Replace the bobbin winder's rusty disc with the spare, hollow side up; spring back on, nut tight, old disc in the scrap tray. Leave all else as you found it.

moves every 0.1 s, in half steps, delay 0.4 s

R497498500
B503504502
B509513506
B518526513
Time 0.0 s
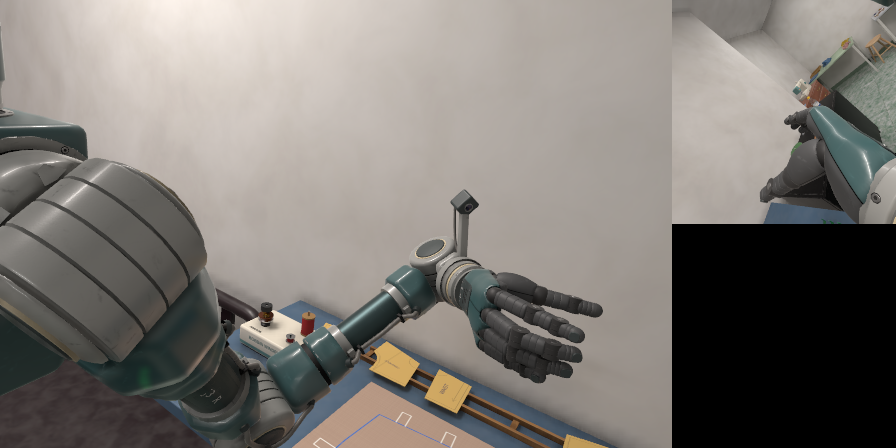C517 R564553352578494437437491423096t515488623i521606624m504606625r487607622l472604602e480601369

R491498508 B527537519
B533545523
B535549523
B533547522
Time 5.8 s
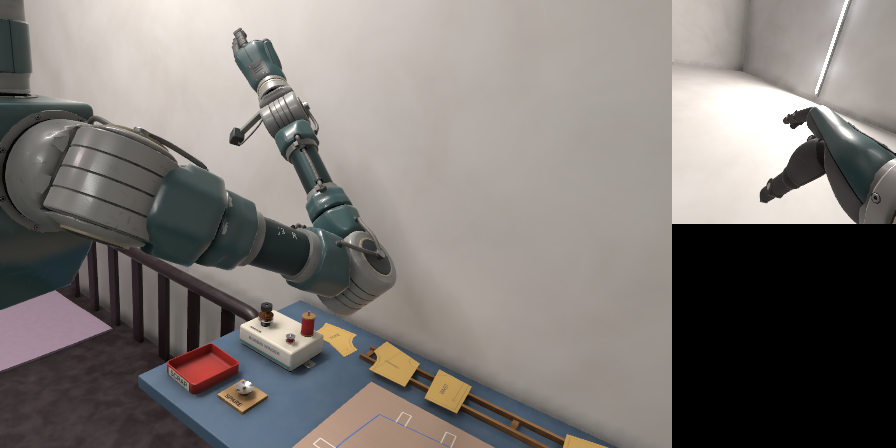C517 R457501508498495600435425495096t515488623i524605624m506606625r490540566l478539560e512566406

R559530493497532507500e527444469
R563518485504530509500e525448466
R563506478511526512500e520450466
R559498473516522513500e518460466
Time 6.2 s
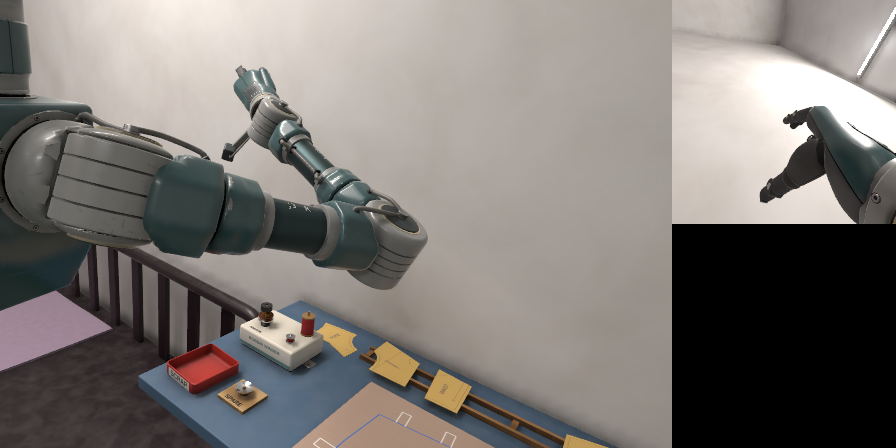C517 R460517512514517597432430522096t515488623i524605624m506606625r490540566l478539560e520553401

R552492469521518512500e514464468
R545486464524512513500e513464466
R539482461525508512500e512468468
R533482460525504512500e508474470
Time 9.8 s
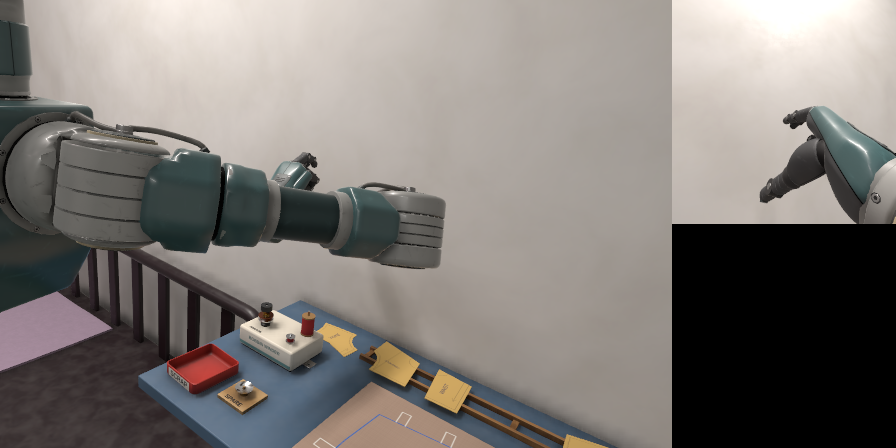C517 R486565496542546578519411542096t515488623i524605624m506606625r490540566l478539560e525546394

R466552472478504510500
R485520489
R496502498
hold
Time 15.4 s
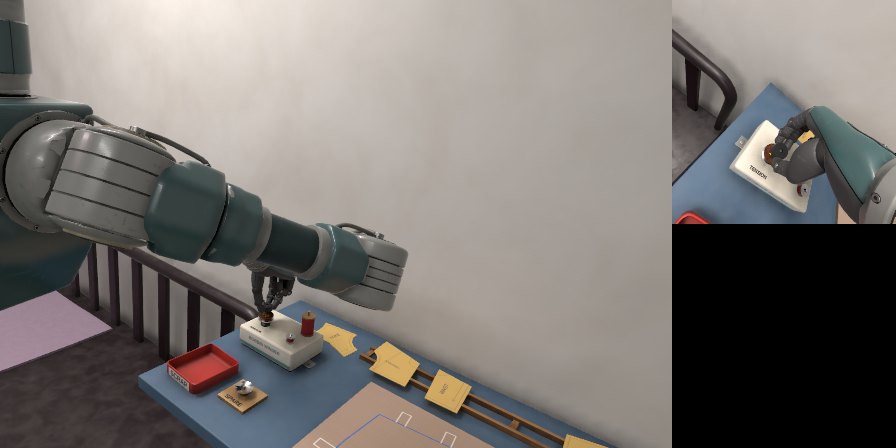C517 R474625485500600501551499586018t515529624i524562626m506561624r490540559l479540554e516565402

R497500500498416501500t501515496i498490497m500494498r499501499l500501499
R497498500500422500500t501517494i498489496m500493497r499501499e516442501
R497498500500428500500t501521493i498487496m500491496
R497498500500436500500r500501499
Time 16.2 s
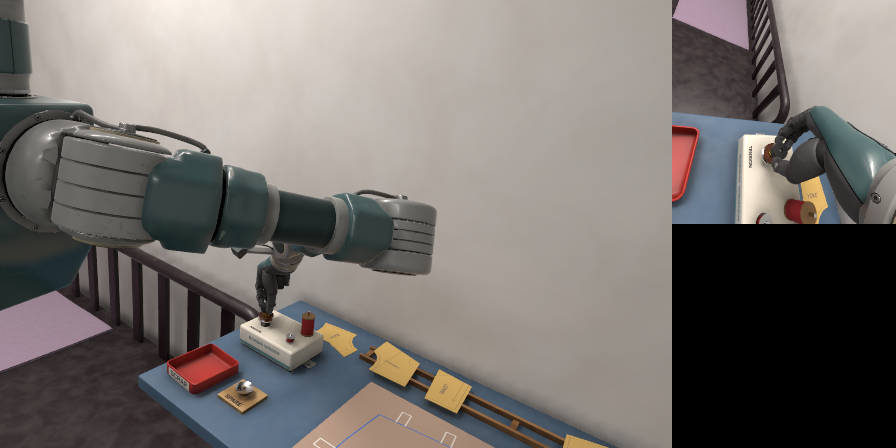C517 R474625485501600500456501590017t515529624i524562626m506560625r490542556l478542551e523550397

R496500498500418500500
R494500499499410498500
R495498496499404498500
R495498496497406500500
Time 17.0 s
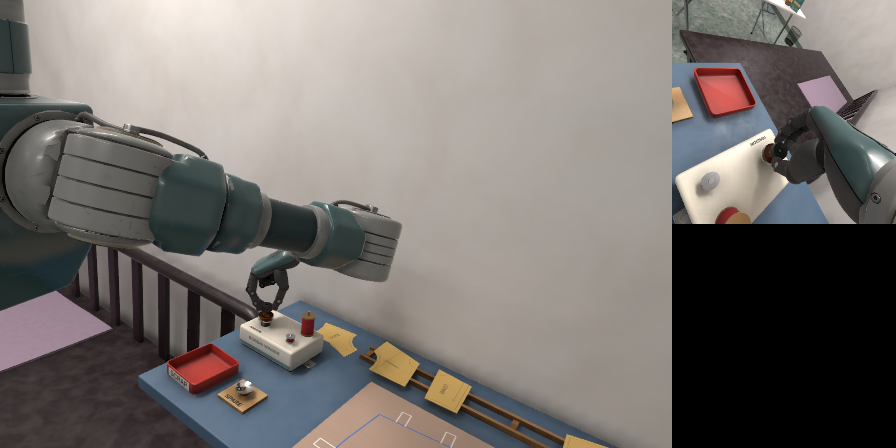C517 R473625485501600501400500509017t515529624i524561626m506560625r490543556l478542551e514558410

Rt501518494i498490496m500494497
R498498497500502500500t501507498i499496499m500497499
R498498494502506499500t500499500i500501500m501500500
R498498494502512499500t500499500i500501500m500501500
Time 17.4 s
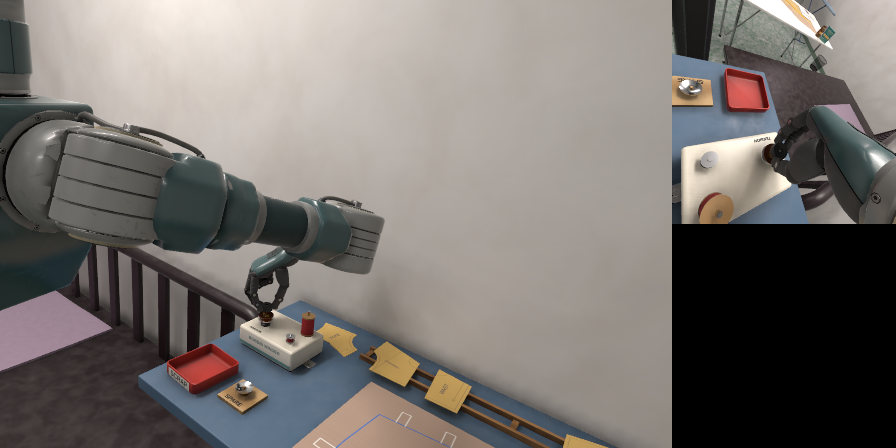C517 R473625485500600500402500480017t515529624i524561626m506560625r490543556l478542551e508558416

R499500496500518500500t500499500i500502500m500502500
R499500496500532500500t501499500i500502500m500502500e518498480
R498500497500548500500t501496500i500505500m500505500r500500501
R499500498500572500500t501494500i500508500m500509500r500497503l500499501
R499500498500592500500t500496500m500509500r500498506l501498505e544488438
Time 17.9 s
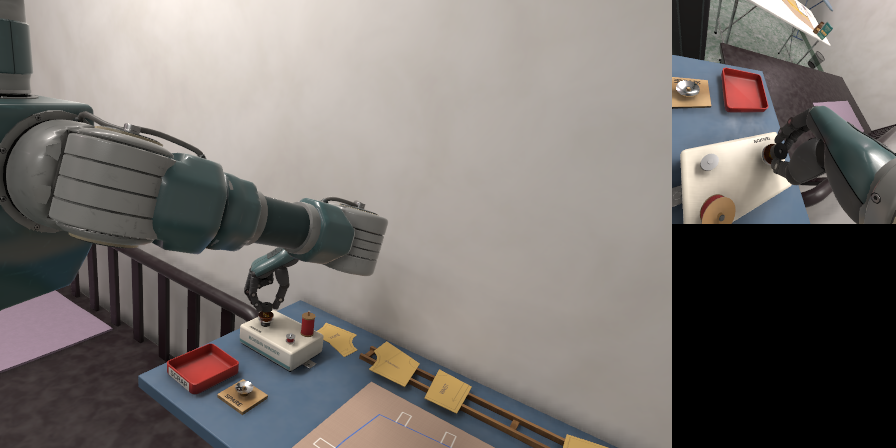C517 R473625485500600501401500484020t514527624i524563626m506562625r490543556l478542551e509558415

R499498498502592499500t500499500i499504500m500504500r500499504l500498504e541470447
R496498501503580500500i499501500r500500506l501498504
R496498501503570500500l501498503
R496500498500566500500r500500504l501499503
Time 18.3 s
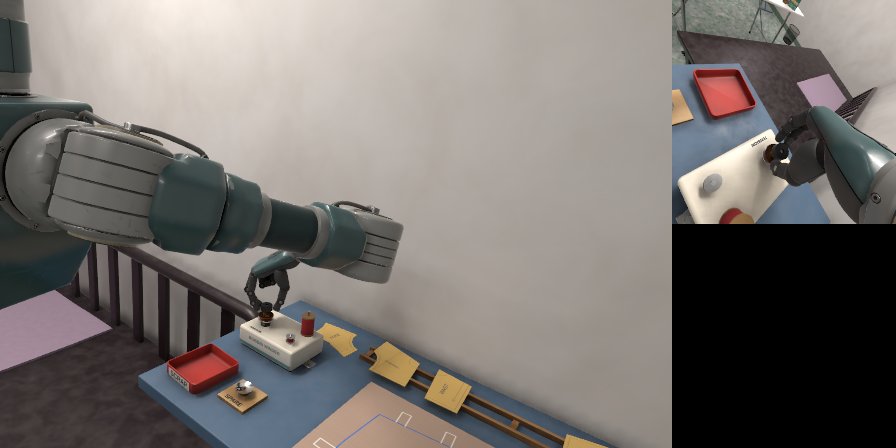C517 R473625485501600500402501519029t515523624i524567626m506567625r490542557l478541551e515558407

R493498497500564500500r500500502e508504480
R494498499501566502500r500500502e502540472
R494500499501568502500r500500501l500501501e492568471
R497500500500582500500e477592477
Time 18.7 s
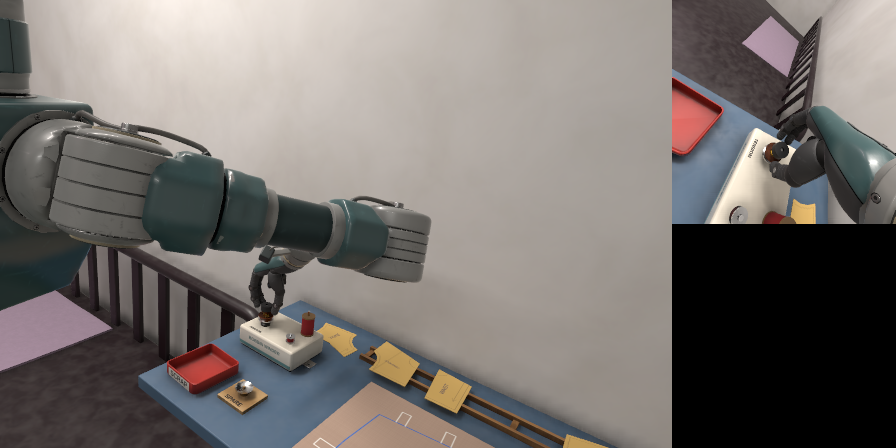C517 R474625485501600500430501571034t515522624i523571626m506571625r490540563l479538556e522552398

R498500501502602499500
R498500501502612499500l500500501
R497498502502608499500
R498498501500574497500
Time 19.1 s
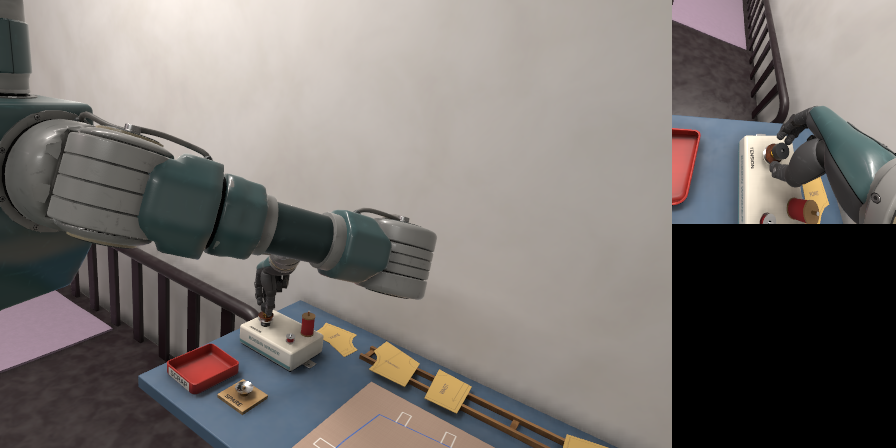C517 R473625485500600500470500595034t515522624i523571626m506571625r490540566l479538558e522558393

hold
R500500497499506498500
R498500497
R497500500
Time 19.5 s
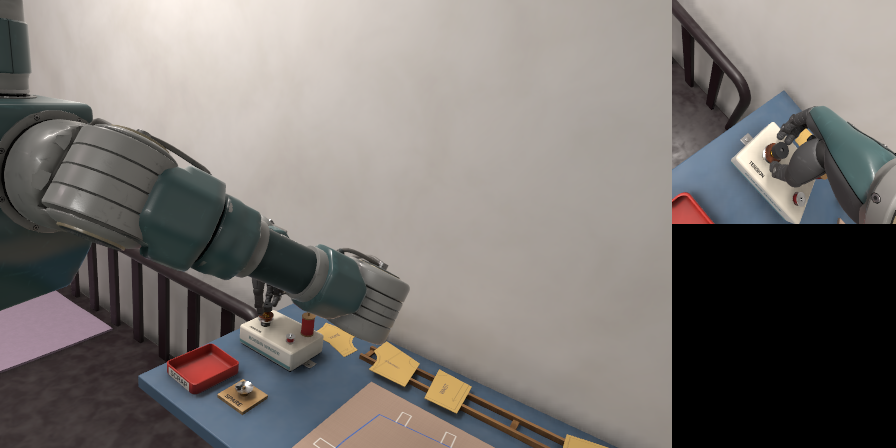C517 R473625485499600501543500590034t515522624i523571626m506571625r490540566l479539559e514574396

R511500505
R526500509
R531498513
R523498516
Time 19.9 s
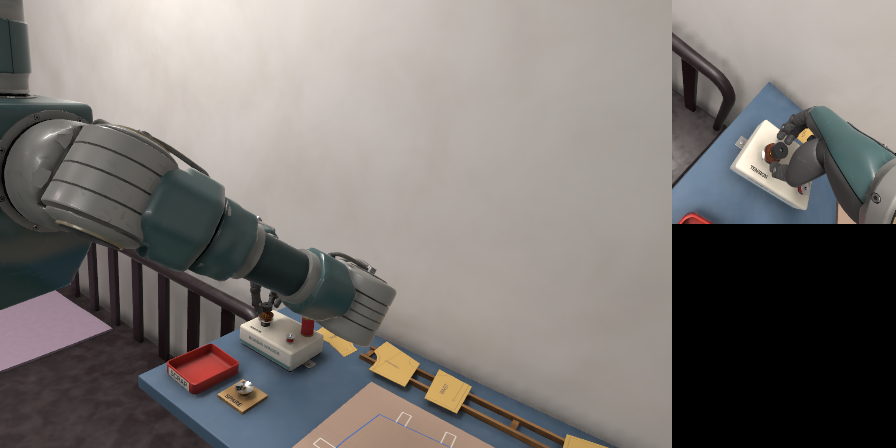C517 R474625485500600501555499583034t515522624i523571626m506571625r490540566l479539560e512576398

R514498520t500504500
R503498522t501506500
R493498525t503508500
R483498524
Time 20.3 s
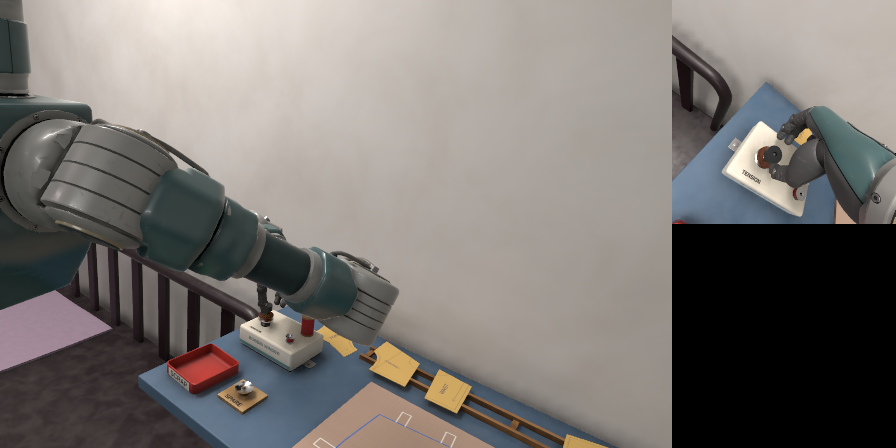C517 R478625486500600500555500584037t515519625i523571626m506571625r490540566l479539560e513575397

R473498517t507507499
R467498508t510504500
R464498501t511499500
R469500490t508494502
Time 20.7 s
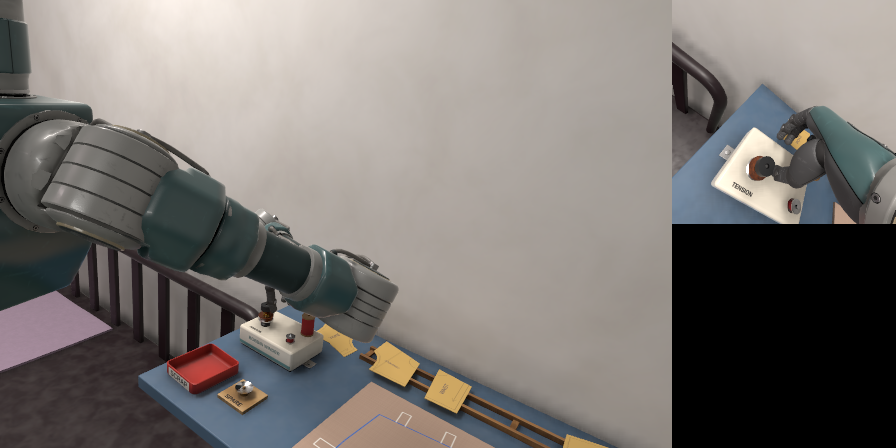C517 R481625490501600500555500584036t509520624i523571626m506571625r490540566l479539560e512574399

R481502479t504491502
R492500474t501491502
R503498476t497494500e512494486
R510500479t495495500
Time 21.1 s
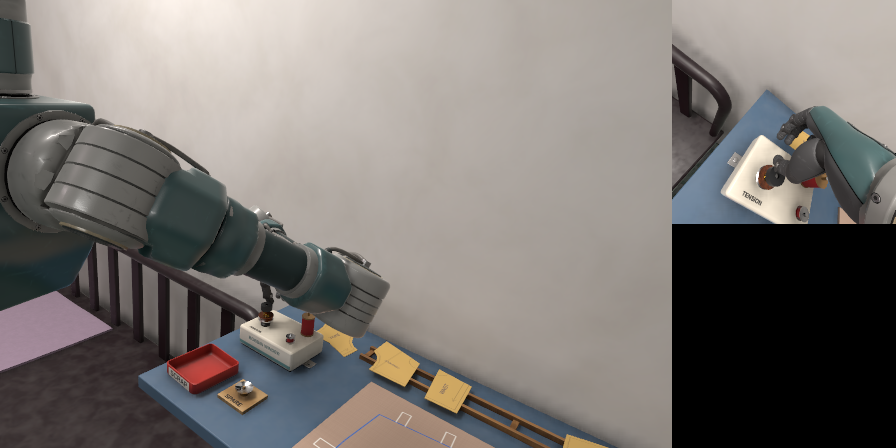C517 R477625493500600500555499584024t514532623i523571626m506571625r490540566l479539560e509575403

R516500484t493497500
R522500490t492499500
R524500500t492502500
R521498510t493505499
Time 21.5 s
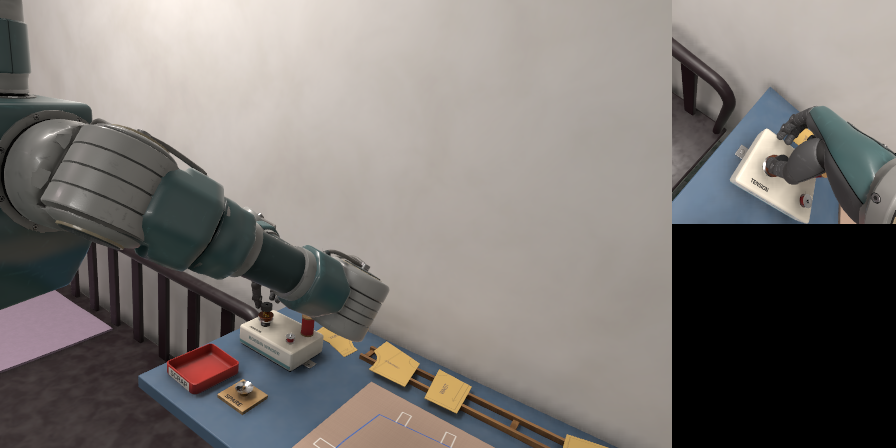C517 R474625489500600501555499584032t522524625i523571626m506571625r490540566l479539560e510576401

R513498518t496506499
R504498519t499507499
R492498520t502506499
R484498519t503504500
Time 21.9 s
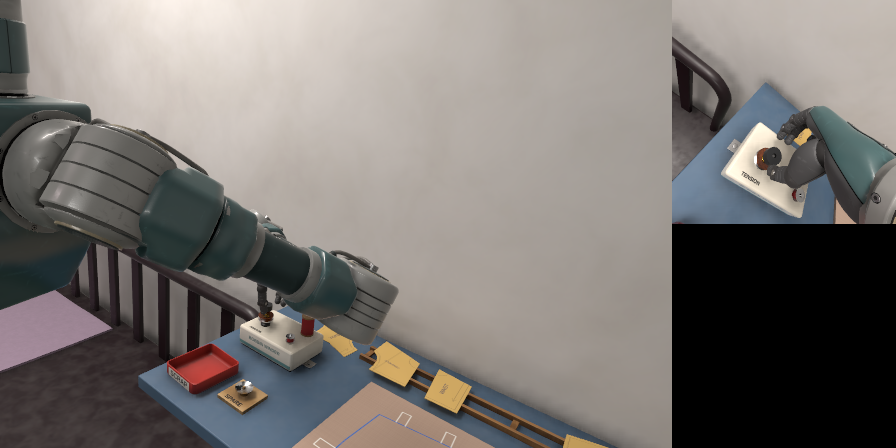C517 R478625487500600500555500584039t515517625i523571626m506571625r490540566l479539560e513575397

R476498514t505504500
R470498509t508501501
R466498500t510497501
R469500490t510492502
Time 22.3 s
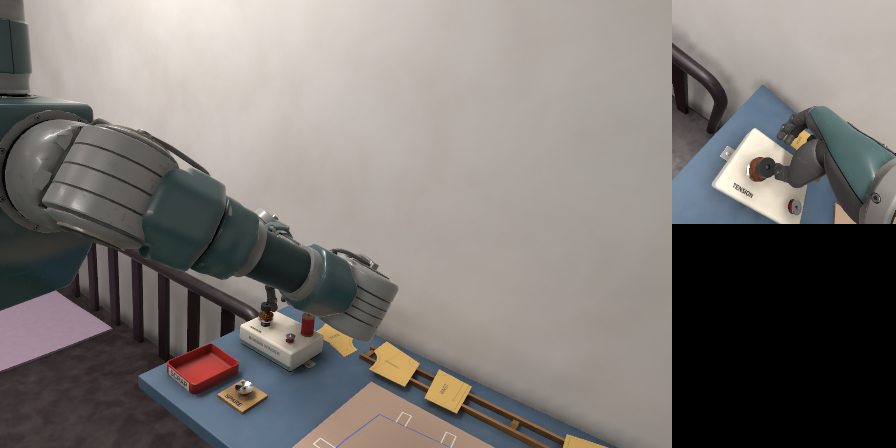C517 R480625491500600500555500584034t509522624i523571626m506571625r490540566l479539560e512574399

R476504480t507489503
R489502474t503488503
R503502473t499489502
R511500478t497493501e516492484
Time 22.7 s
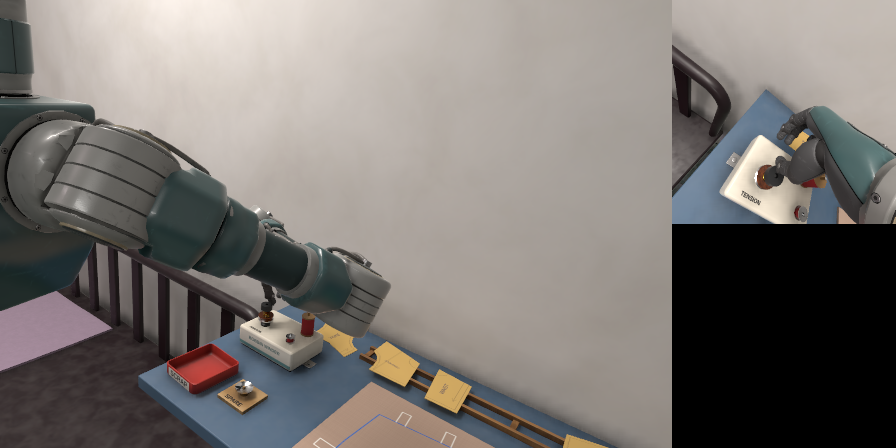C517 R477624493501600501555499584024t510532622i523571626m506571625r490540566l479539560e509575403

R516500484t495496500
R520500491t494499499
R522498500t494502499
R520498508t494505499
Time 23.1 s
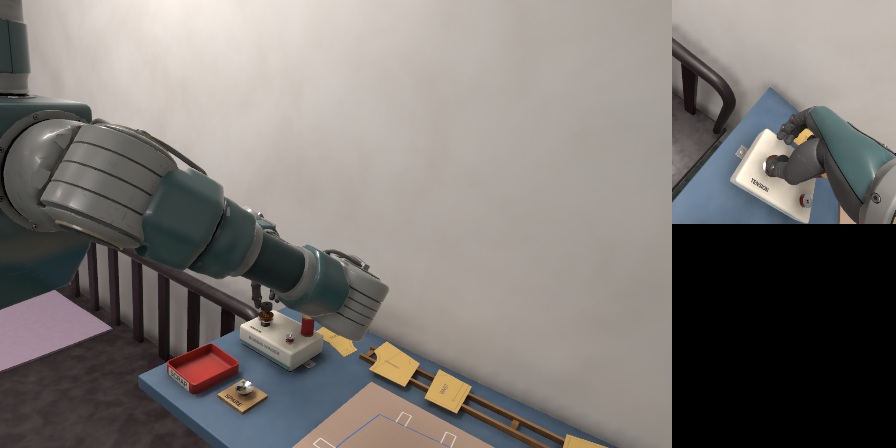C517 R474624489500600501555499584035t521521625i523571626m506571625r490540566l479539560e510576401

R511498516t496507499
R502498520t498508499
R493498522t501509499
R483498521t503509499
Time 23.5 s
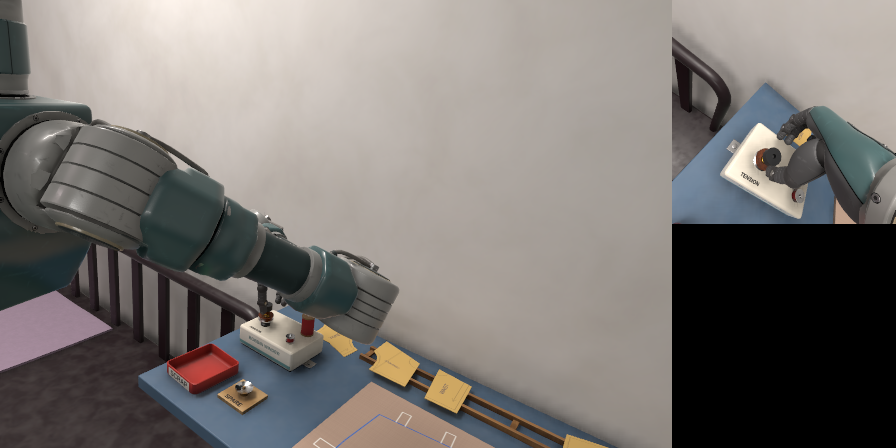C517 R478625487500600500555500584041t517515625i523571626m506571625r490540566l479539560e513574398

R474498515t506508500
R468498510t509505500
R466500500t510499501
R468502488t510494502
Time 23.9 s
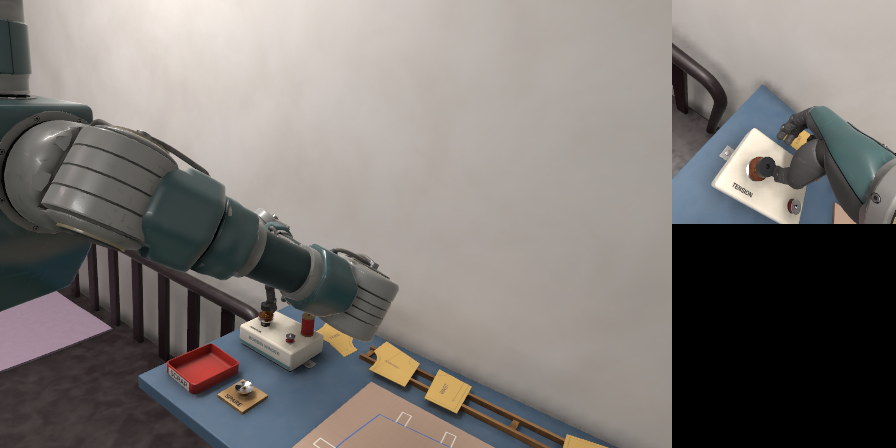C517 R480625490500600500555500584038t509518624i523571626m506571625r490540566l479539560e512574399

R478502479t506491502
R489502474t502490502
R501502473t499490502
R508502477t496491501
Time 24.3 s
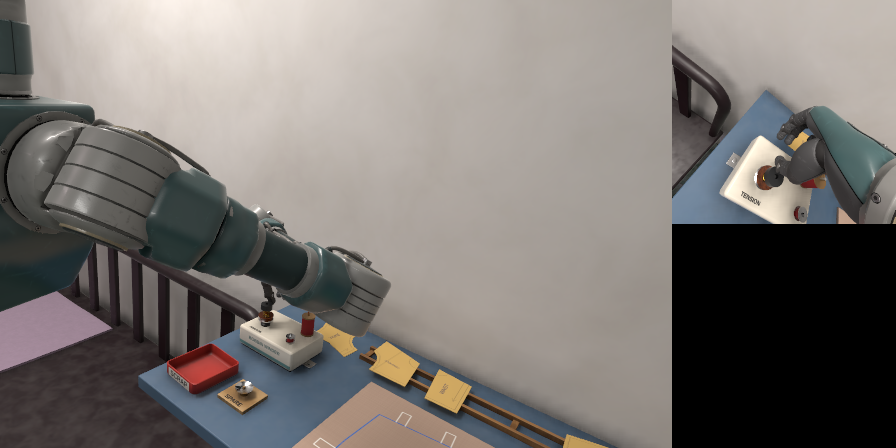C517 R477624493500600501555499584024t514533622i523571626m506571625r490540566l479539560e510575403

R509502484t494493501
Rt493497500
Rt493500500
Rt495502500
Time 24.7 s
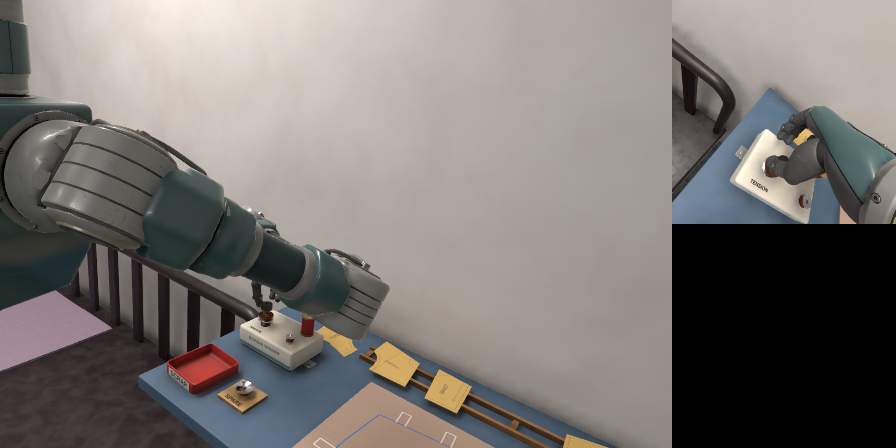C517 R474624489500600501555499584031t522525624i523571626m506571625r490540566l479539560e510576401

Rt496504499
Rt498505499
R502498499t499505499
R512498496t500506499e508490494
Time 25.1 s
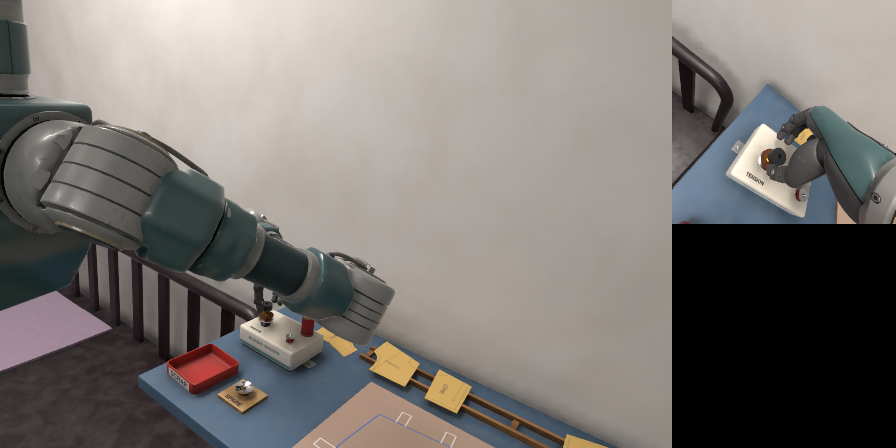C517 R475625487500600500555500584039t516517625i523571626m506571625r490540566l479539560e511576399

R520498498t500506499
R522498504t500507499
R516498513t501508499
R507498520
R496498522t503507500
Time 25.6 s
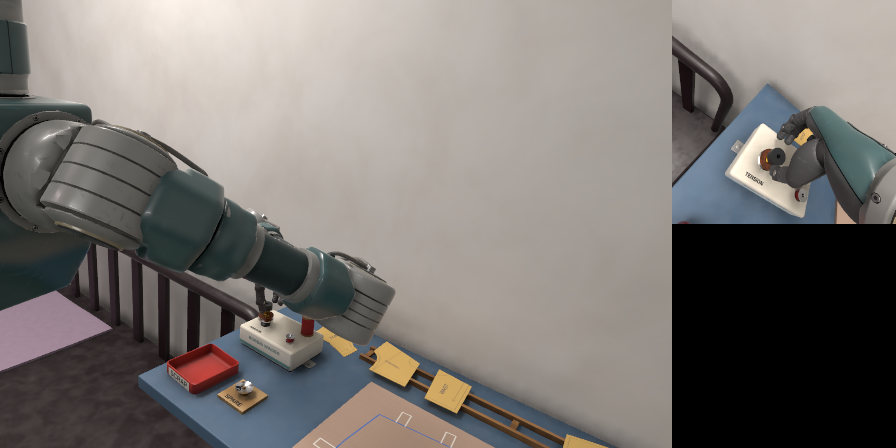C517 R476625487500600500555500584038t513518625i523571626m506571625r490540566l479539560e512575398

R486498522t504505500
R478498518t505503500
R471498511t507500500
R470500502t507496501
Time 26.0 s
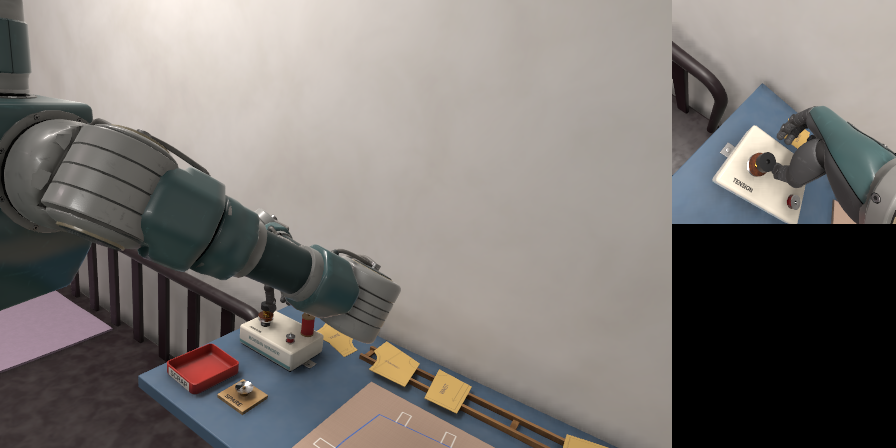C517 R480625489500600500555500584034t511523624i523571626m506571625r490540566l479539560e513574398

R470502492t505492502
R476502483t503490502
R486502476t500489502
R497502475t498490501
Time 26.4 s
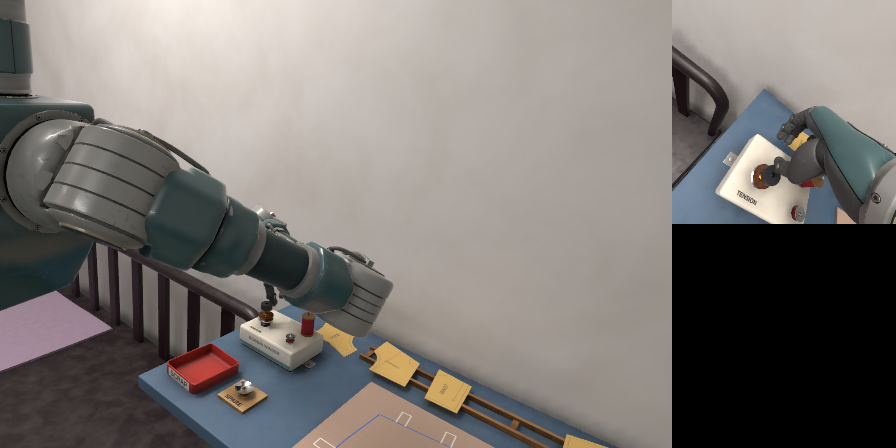C517 R479624493501600500555499584026t512531623i523571626m506571625r490540566l479539560e510574402

R507502475t496492501
R514500478t495494500
R520500486t493497500e516490484
R521500495t493501500
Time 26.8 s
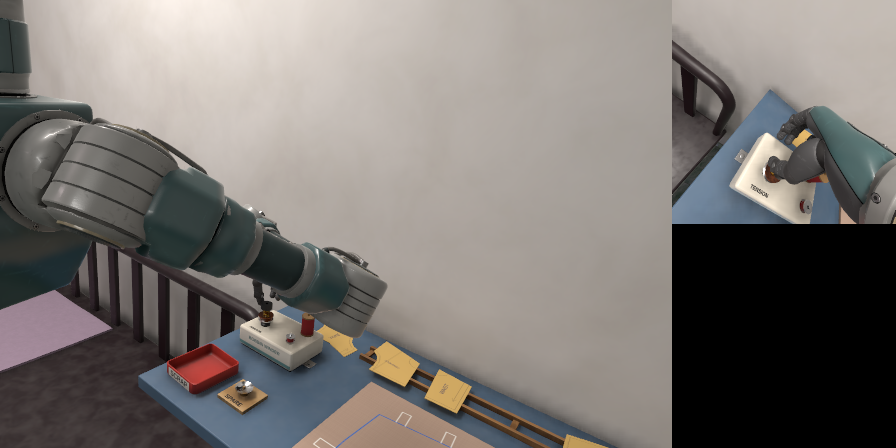C517 R474624492500600501555499584029t520528624i523571626m506571625r490540566l479539560e509575402

R521500505t495504500
R514498512t497505500
R507498517t499506499
R497498519t501506499
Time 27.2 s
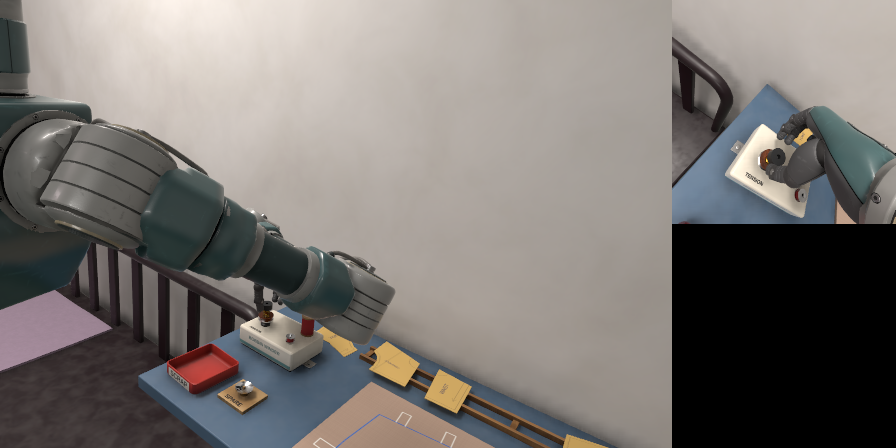C517 R476624487500600500555499584040t518516625i523571626m506571625r490540566l479539560e512575398

R488498521t503506499
R479496519t506506500
R471498515t509506500
R466498507t512504500
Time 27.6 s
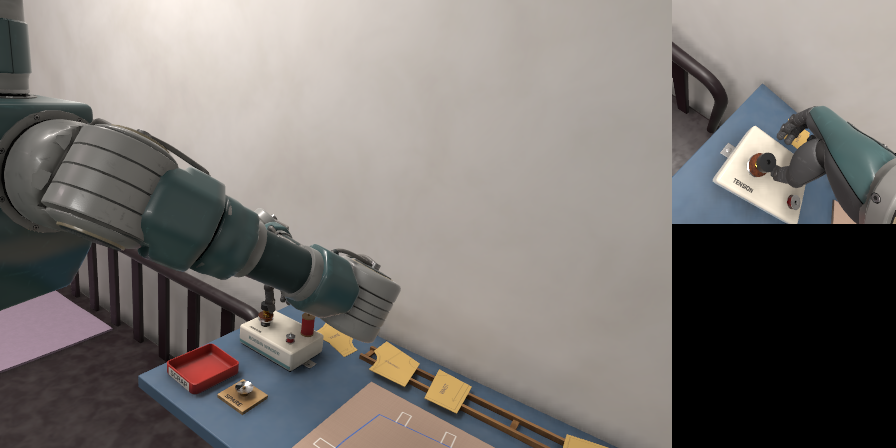C517 R480624489500600500555500584038t510518625i523571626m506571625r490540566l479539560e513574398

R463500496t513498501
R473502482t508493502
R486502476t503492502
R498500477t499495501
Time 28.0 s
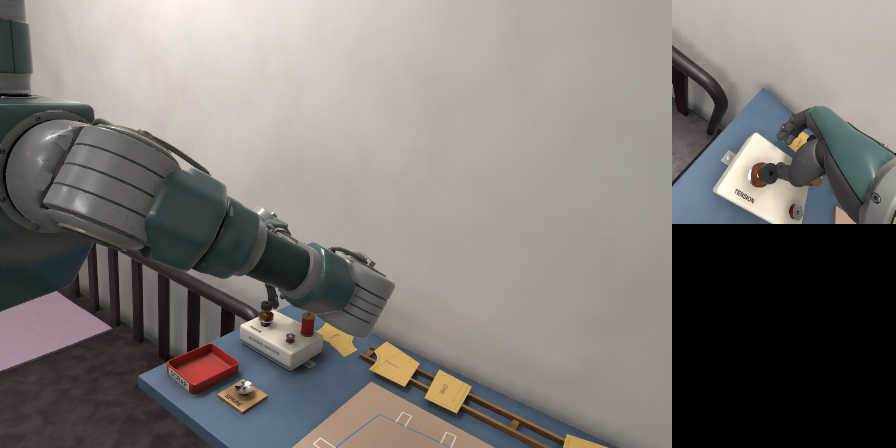C517 R480624492501600500555499584032t506525623i523571626m506571625r490540566l479539560e510574402

R507500478t496497500
R513500481t494498500
R521500488t493500500e516488484
R524500496t494503499
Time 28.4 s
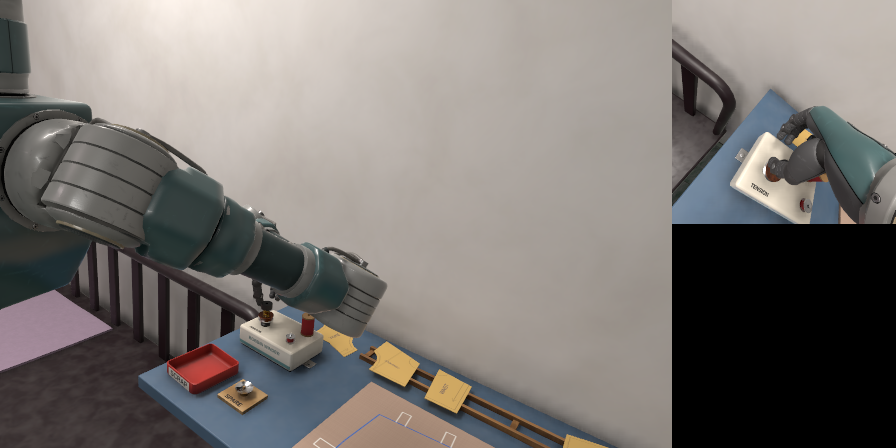C517 R473624491500600500555499584031t520526624i523571626m506571625r490540566l479539560e509575402

R522498504t496505499
R515498514t499506499
R505498518t500504500
R497498519t502503500
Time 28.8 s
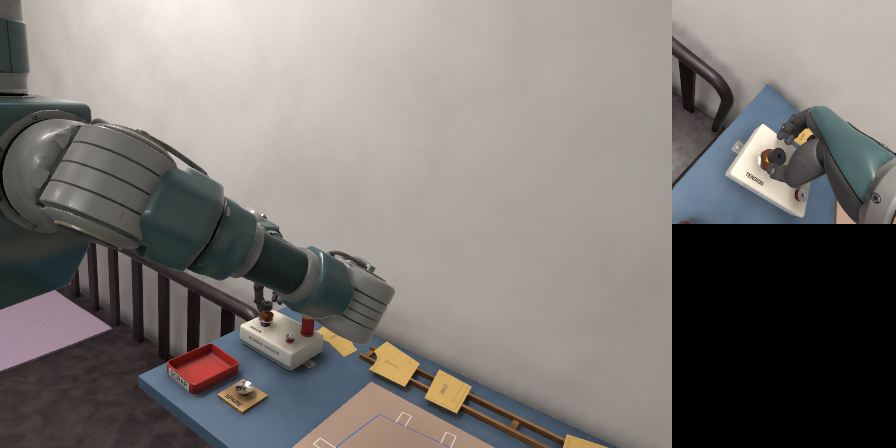C517 R476624487500600500555500584038t516518625i523571626m506571625r490540566l479539560e512575398

R488498521
R478498520t505501500
R471500518t506498501
R469500507t506495501
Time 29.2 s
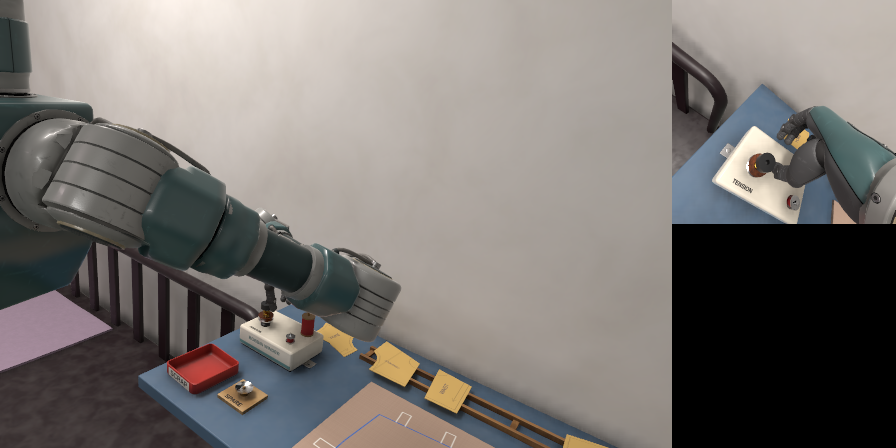C517 R480624489500600500555500584034t511523624i523571626m506571625r490540566l479539560e513573398

R470502492t504493502
R474502479t502493501
R484500470t500494501
R493498466t499497500
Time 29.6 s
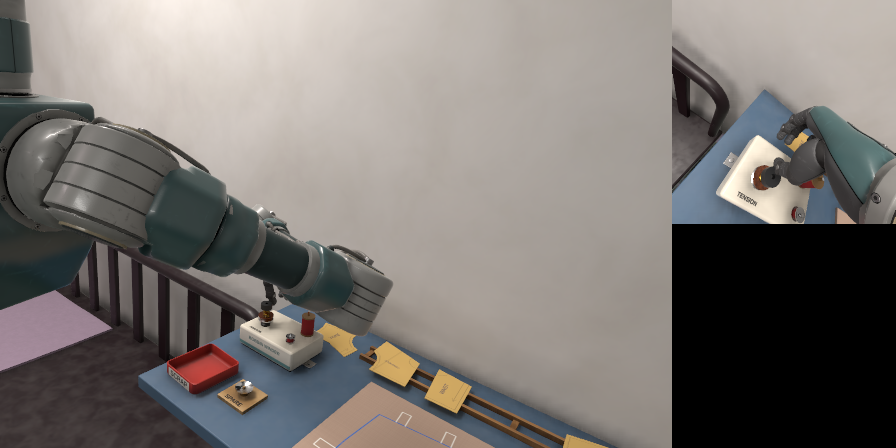C517 R478624494500600500555499584027t513529623i523571626m506571625r490540566l479539560e510574403

R500498466t498499500
R504498471t498501500
R501498484t498502500
hold
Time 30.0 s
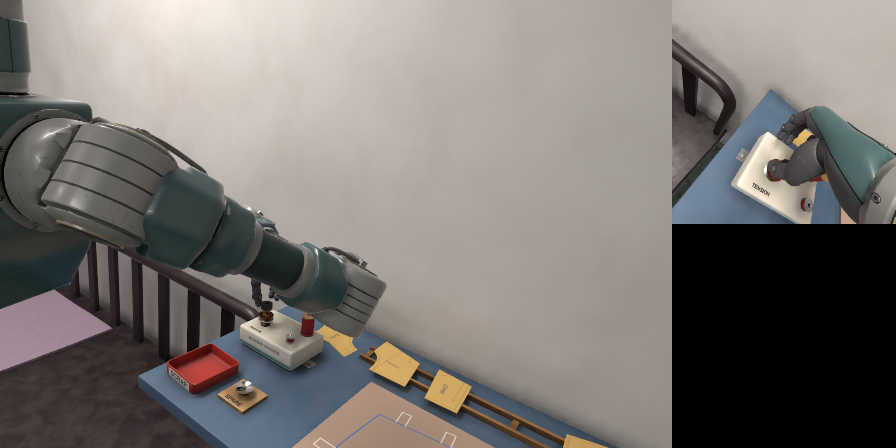C517 R473624492500600500555500584034t518523625i523571626m506571625r490540566l479539560e509575402

hold
hold
hold
Rt500506500i500494500m500496501
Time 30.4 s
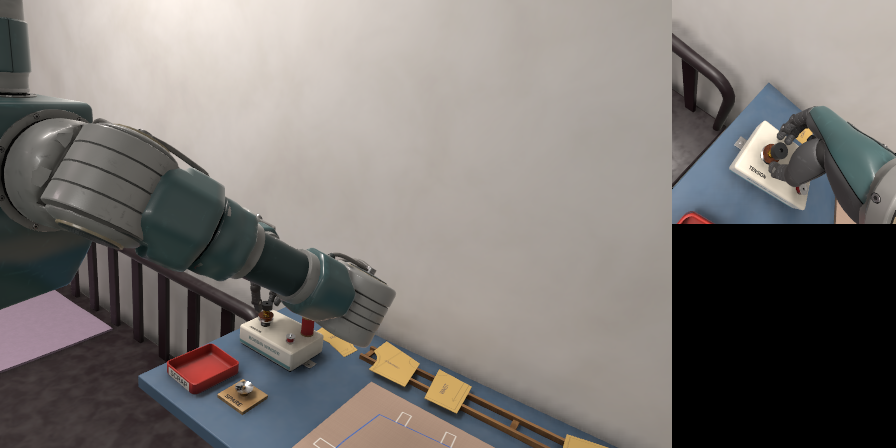C517 R474624485500600501555499584035t516522625i523571626m506571625r490540566l479539560e511576398

hold
Rt500506500i500494500m500495500
Rt500505500i500493500m500494500
Rt500502500i500494500m500494500
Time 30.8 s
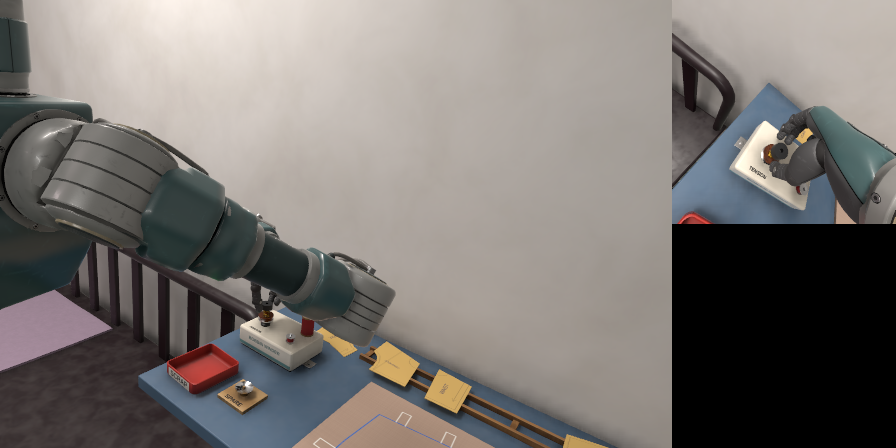C517 R474624485500600500555500584034t515523625i523571626m506571625r490540566l479539560e511576398

Rt500500499m500494500
Rt500505499i500497499m500499499
Rt501511497i499496498m500498498r500500498l500500499
Rt501515497i499495498m500497498r500500497l501500497
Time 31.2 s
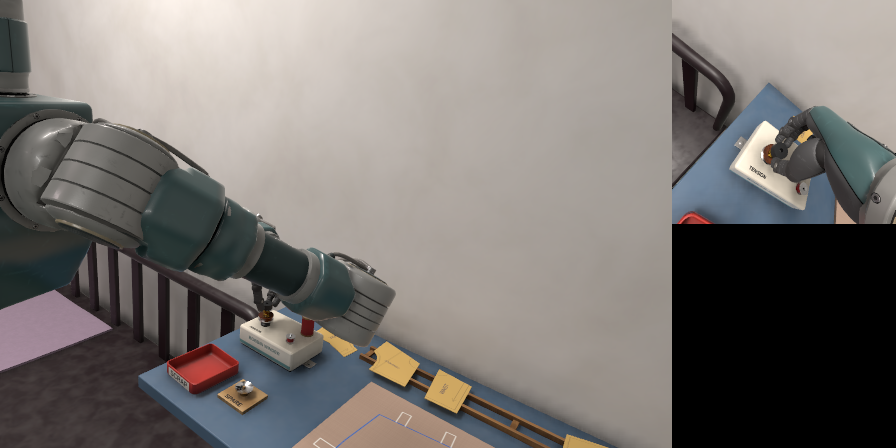C517 R474624485500600500555500584022t515528625i524564626m506566626r490540566l479539560e511576398

Rt502514496i499494498m500495498
Ri499493498r500500497l501501497
Rr500500497l501501497
Rt501512497m499494498
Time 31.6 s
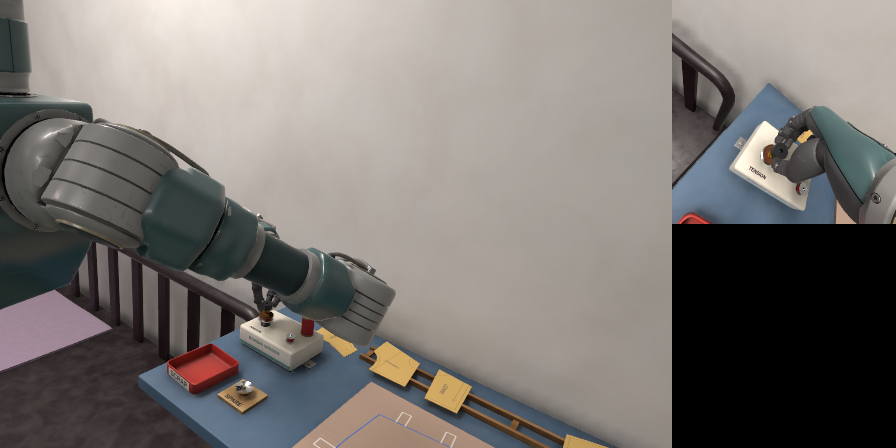C517 R474624485500600500555500584019t515529625i524562626m506564625r490540565l478539559e511576398

Rr500500497l500500498
R498498497l500500498
R498496497e505492504
R497494500r500501498l500501498
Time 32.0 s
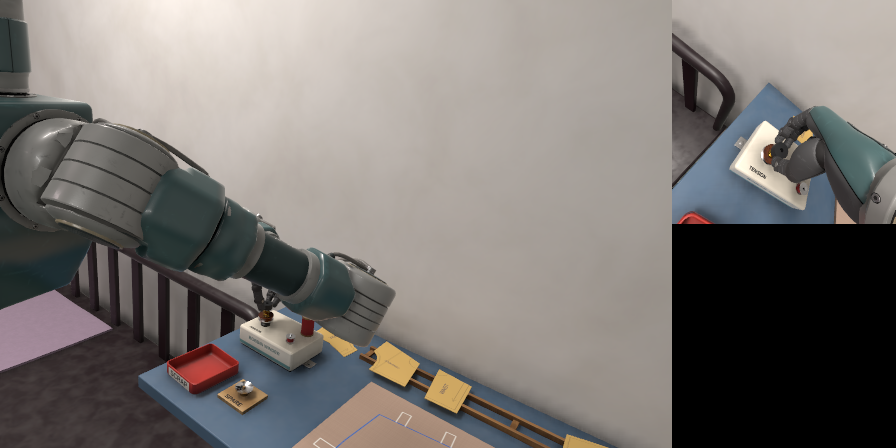C517 R474624485500600500555500584018t515530624i524562626m507564625r490540561l479540555e511576398

hold
hold
Rr499501498l500501499
hold
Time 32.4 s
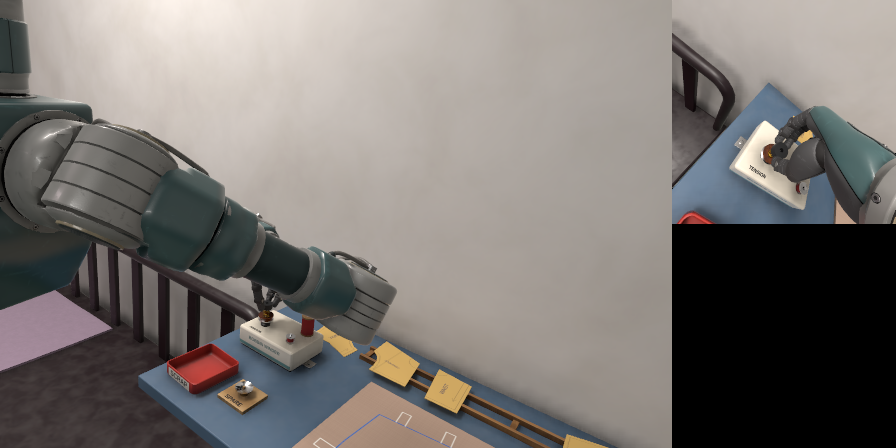C517 R474623485500600500555499584018t515530624i524562626m506563626r490540559l479540553e512575398

R498490497t501511497m500495498
R501474492t501510497i499494498r500502499
R510468479m500496498
R521478461t501509498
R528502449i499495499
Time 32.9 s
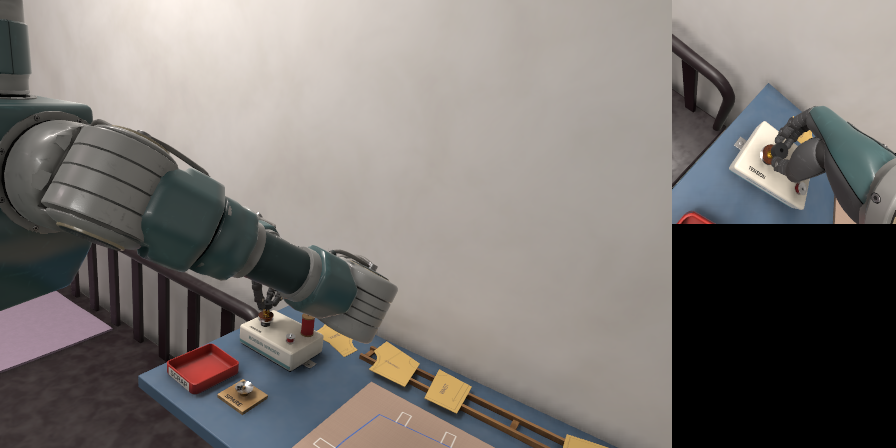C517 R474623485500600500555500584018t515530624i524562626m506563626r490542556l478541551e512575399

R526526453t501509498
R516544467m500497499r500500501
R505552487
R498550497
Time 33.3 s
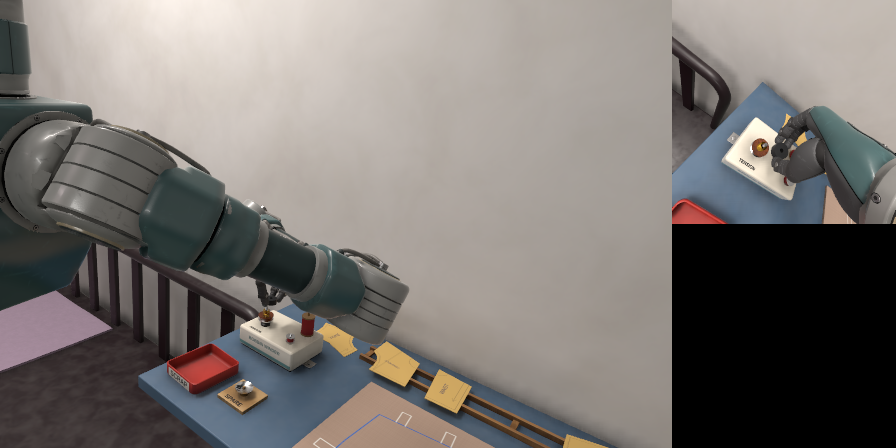C517 R477618479501600501555499584018t515529624i524562625m506563625r490543556l478542551e515573395

R497540500l500500501e496506498
R497526500e499502498
hold
R496502498t501508498r500499500
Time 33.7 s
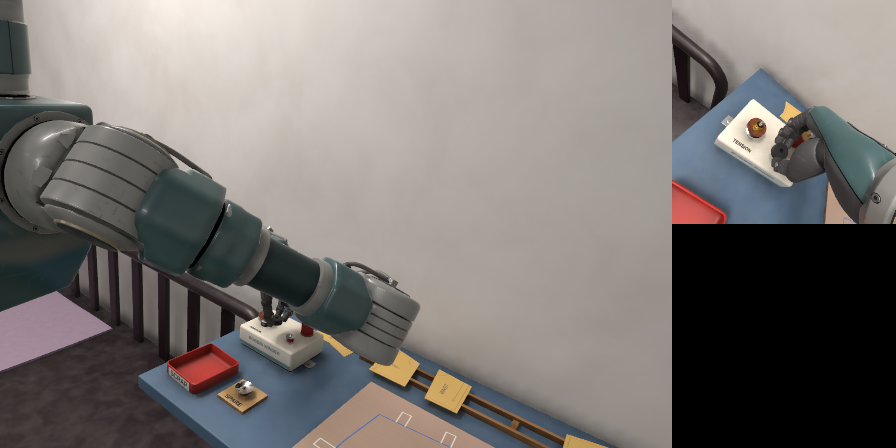C517 R480627474500600500555500584019t515529625i524562626m506563625r490543557l478542551e517574387

hold
hold
R497500500
R497502500
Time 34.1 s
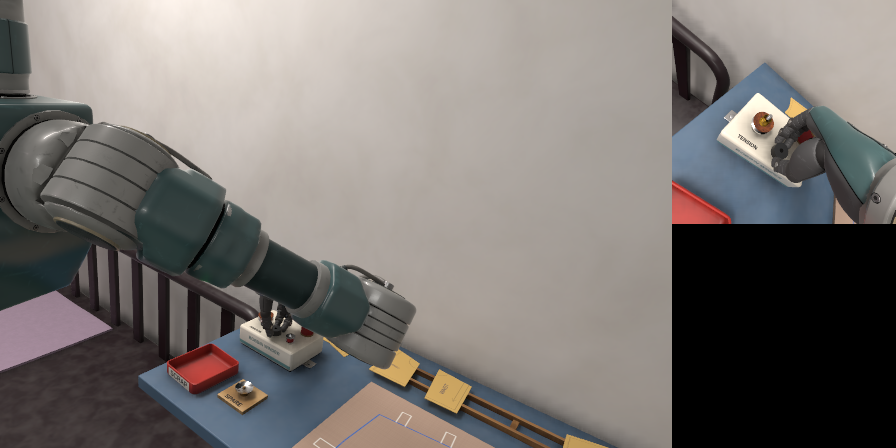C517 R480632474500600500555500584019t515529625i524562626m506563625r490543557l478542552e517576386

R497504500
R497504500
R497504500
R496504498
R496504498
R499504498
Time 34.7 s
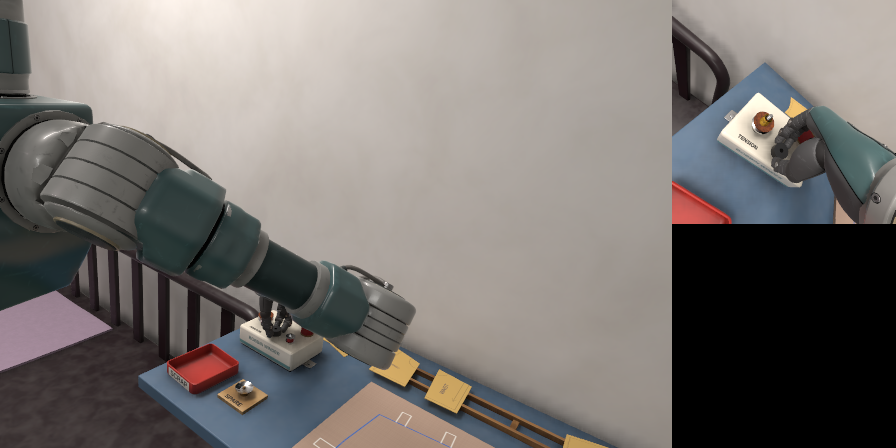C517 R480633474500600500555499584019t515529625i524562626m506563625r490542557l478542552e516576386

R499504498
R497498500
hold
hold
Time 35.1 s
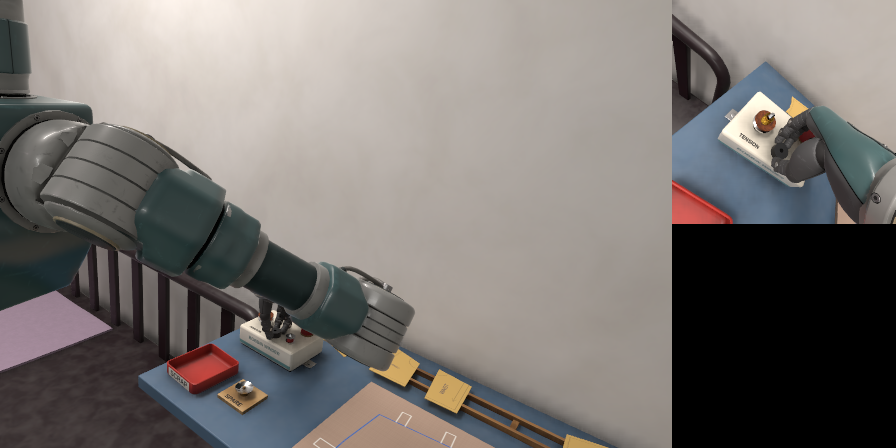C517 R480634474500600500555499584019t515529625i524562626m506563625r490542557l478542552e516577386

R499500498
hold
hold
Rt501507498i499496498m500498499
